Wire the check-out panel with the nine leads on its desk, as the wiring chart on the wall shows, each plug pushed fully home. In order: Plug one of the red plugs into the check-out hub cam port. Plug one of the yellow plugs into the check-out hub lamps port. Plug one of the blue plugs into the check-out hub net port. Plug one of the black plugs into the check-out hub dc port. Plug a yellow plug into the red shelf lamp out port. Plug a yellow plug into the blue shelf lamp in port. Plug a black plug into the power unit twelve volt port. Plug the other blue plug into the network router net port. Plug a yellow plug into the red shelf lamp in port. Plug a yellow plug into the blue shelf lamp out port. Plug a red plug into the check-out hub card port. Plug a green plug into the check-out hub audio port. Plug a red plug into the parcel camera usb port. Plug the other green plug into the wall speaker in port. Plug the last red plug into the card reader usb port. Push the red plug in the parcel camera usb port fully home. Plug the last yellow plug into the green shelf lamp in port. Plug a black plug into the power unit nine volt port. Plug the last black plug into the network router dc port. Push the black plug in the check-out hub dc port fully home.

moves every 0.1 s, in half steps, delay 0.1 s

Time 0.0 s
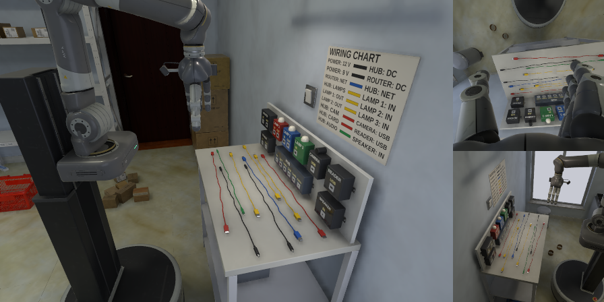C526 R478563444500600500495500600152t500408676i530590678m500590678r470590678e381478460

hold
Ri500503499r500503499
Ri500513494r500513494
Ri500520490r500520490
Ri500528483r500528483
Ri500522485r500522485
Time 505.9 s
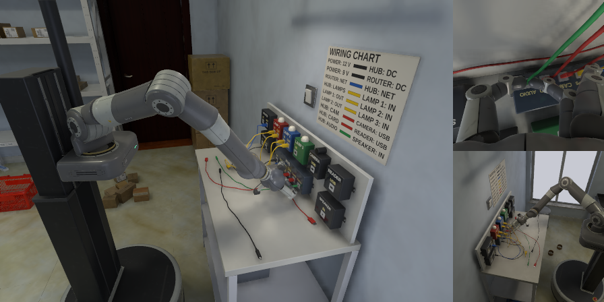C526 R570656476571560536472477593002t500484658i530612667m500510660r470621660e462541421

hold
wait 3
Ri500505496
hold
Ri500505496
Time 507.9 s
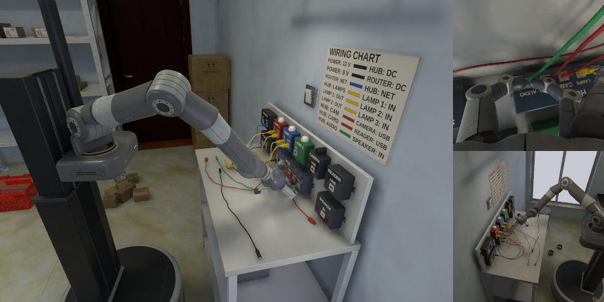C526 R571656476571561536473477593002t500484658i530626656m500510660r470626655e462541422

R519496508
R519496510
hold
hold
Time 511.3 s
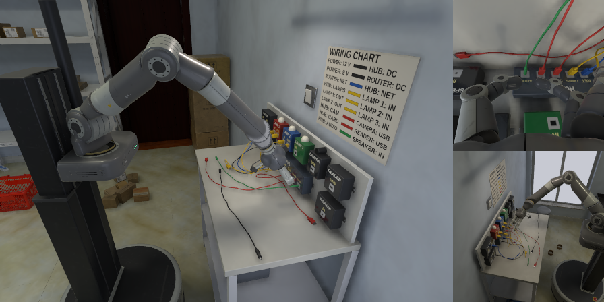C526 R562642474550584520473493596022t500476658i530625657m500522660r470624658e456520438

hold
R496500497500504502500
R491500491501508506500
R484498486501514508500
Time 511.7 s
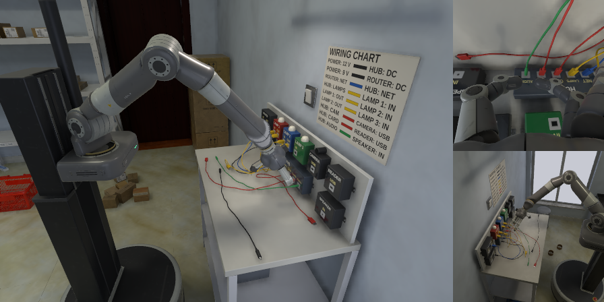C526 R562642474549585519475492597022t500476658i530625657m500522660r470624658e456519439

R477500481501522512500
R471500477502526516500
R470500471502530516500
R474500471502532516500
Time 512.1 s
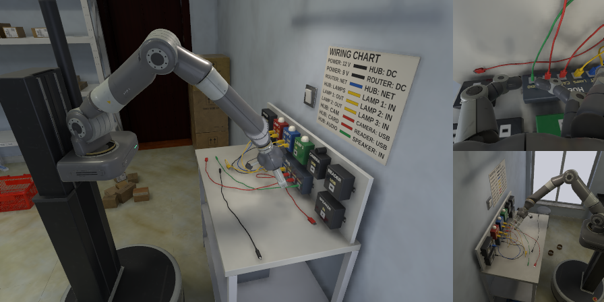C526 R556642469543589513493489599022t500476658i530625657m500522660r470624658e454516443

R479500472502532516500
R485500476502532516500
R491500477502532514500
R493500477503534512500
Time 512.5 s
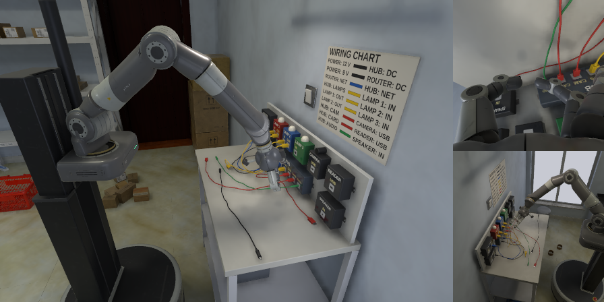C526 R552642463535593505519488597022t500476658i530625657m500522660r470624658e453513448

R493500477503534512500
R493498477504532514500
R493500477504532514500
R495500476501534512500
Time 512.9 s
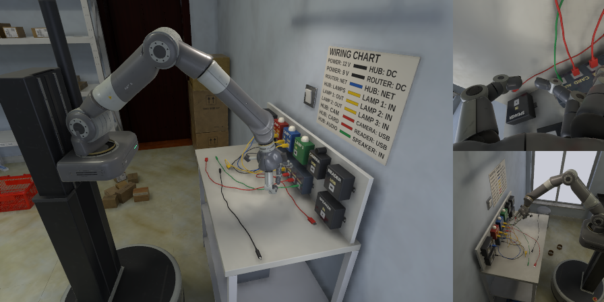C526 R550642457527596500544487589022t500476658i530625657m500522660r470624658e454514451

R493500477501534512500
R493500477503532512500
R495500476503532512500
R493502477503532512500
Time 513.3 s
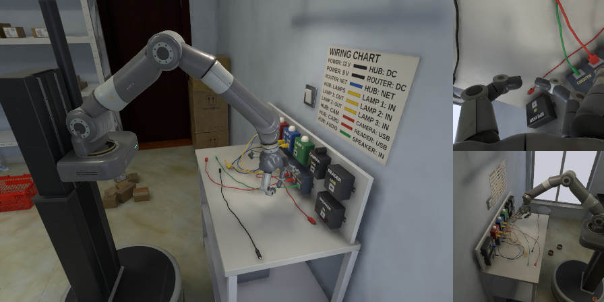C526 R549643452518598497567490574022t500476658i530625657m500522660r470624658e456516454

R493500477503534512500e511514509
R493500475505534511500e511514507
R491502473505534509500e510512499
R489504473505534507500
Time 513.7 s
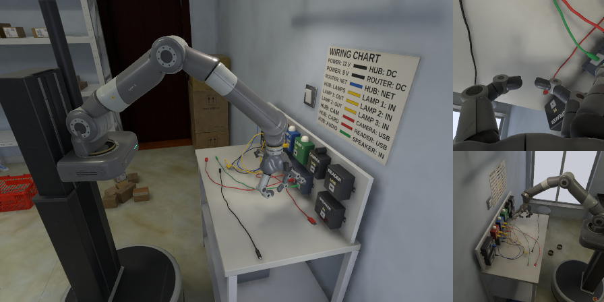C526 R547643447508600497584495554022t500476658i530625657m500522660r470624658e459519455

R487504473507534505500
R487504473506532503500
R489508477504530503500
R500526486504522502500
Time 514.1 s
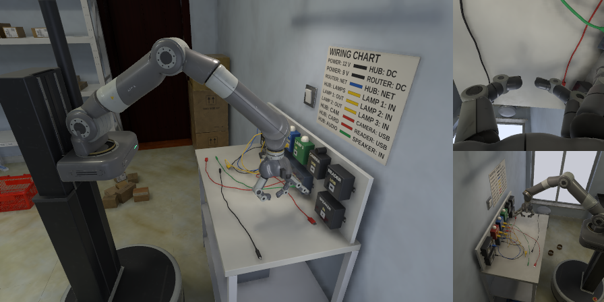C526 R544644441504600500595496530022t500476658i530625657m500522660r470624658e459520453

R511542495502512502500
R514538498
R510524501
R504512502500500498500
